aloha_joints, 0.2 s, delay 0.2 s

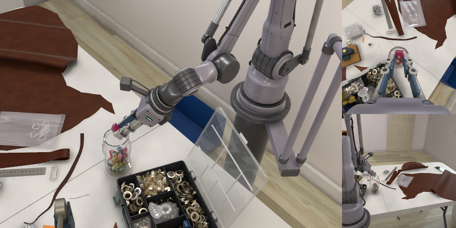R joints -33 8 150 -30 64 54, 385 121 174, 61 -14 -78, -24 -97 -1, 20. Camera 339 789 912, -8 -69 -71, -100 6 5
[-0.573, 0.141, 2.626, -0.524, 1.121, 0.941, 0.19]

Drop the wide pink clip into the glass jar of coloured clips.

[-0.577, 0.183, 2.669, -0.526, 1.123, 0.945, 0.14]
